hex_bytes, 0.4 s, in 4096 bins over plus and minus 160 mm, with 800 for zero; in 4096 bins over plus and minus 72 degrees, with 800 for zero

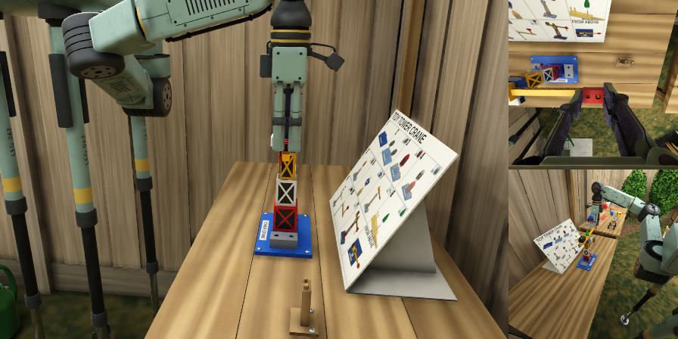R 57 160 668, 0 100 0, -10 0 -99, 33. Base. Camera 1173, 0 31 95, 100 -1 0

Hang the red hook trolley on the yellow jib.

8007FE80480080080E9D5800800800
